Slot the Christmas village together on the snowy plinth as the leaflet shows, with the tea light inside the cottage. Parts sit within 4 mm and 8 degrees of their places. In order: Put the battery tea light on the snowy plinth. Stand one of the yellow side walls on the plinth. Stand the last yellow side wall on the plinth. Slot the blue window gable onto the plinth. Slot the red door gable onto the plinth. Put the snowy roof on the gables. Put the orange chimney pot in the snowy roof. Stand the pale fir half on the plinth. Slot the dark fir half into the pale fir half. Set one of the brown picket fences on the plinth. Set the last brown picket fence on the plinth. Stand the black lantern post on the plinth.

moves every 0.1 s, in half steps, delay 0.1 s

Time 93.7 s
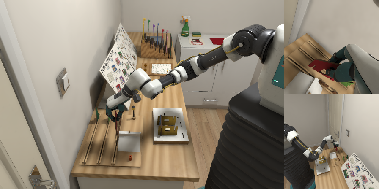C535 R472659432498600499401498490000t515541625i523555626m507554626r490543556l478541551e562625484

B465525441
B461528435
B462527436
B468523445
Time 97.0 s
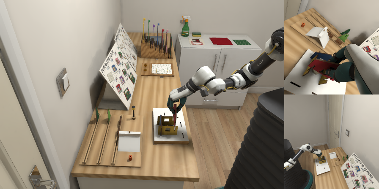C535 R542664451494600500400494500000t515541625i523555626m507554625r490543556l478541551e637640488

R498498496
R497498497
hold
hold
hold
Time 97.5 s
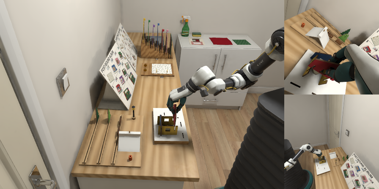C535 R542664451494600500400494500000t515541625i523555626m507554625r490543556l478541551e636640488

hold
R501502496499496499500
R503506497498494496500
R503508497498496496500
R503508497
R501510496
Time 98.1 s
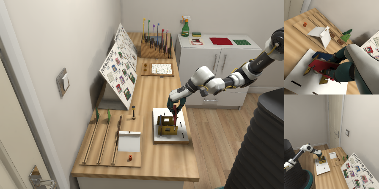C535 R542665451496600499400496498000t515541625i523555626m507554625r490543556l478541551e636638490

R500510497
R500510497
R500510497
R500512497
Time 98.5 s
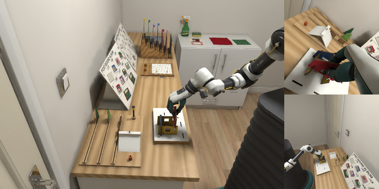C535 R542667451496600499400496498000t515541625i523555626m507554625r490543556l478541551e637639489

R500510497
R500510497
R500510497
R500510497
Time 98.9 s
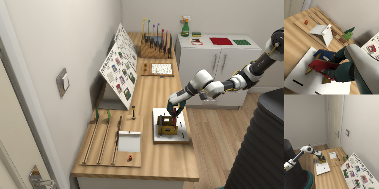C535 R542670451496600499400496498000t515541625i523555626m507554625r490543556l478541551e638640487

R500508497
R500510497
R500510497
R500510497
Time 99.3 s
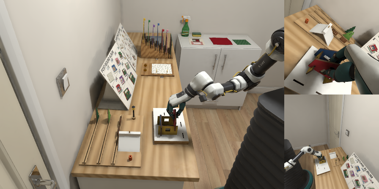C535 R542672451496600499400496498000t515541625i523555626m507554625r490543556l478541551e639641486

R500510497
R500510497
R500510497
R500510497
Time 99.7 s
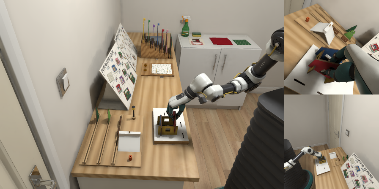C535 R542674451497600499400497498000t515541625i523555626m507554625r490543556l478541551e640642485

R500510497
R500510497
R500510497
R500510497
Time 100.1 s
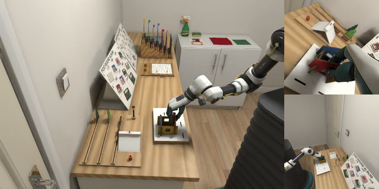C535 R542677451496600499400496498000t515541625i523555626m507554625r490543556l478541551e641643483

R500510497
R501508499
R501510499
R500510497
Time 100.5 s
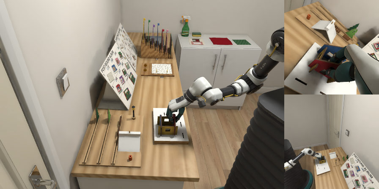C535 R542679451496600499400496498000t515541625i523555626m507554625r490543556l478541551e642643482

R500508497
R500504497
hold
hold
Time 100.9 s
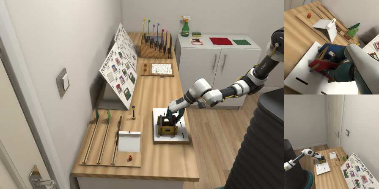C535 R542681451496600499400496498000t515541625i523555626m507554625r490543556l478541551e643644481

hold
Rt501508497i499496498m499495498
Rt500499500i500499500m500499500
Rt500498500i500502500m500502500
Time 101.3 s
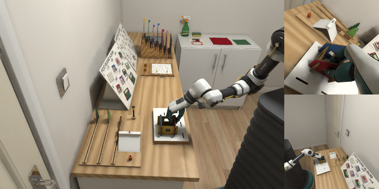C535 R542681451496600499400496498000t515540625i523555625m507554626r490543556l478541551e643644481

Rt500496500i500505500m500505500
Rt500490499i501511500m500511499r500499502l500499501
Rt500486499i500515499m500514499r500497503l501497503
Rt500489500i500509500m500510500r500499505l501498505
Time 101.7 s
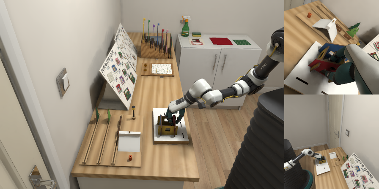C535 R543681451496600499400496498014t515533625i524562625m507562625r490542557l478541551e643644481

Rm499504500r500499503
Rt500499500r499501505
Ri500499500r500499505l500500502
R500482497r500499505
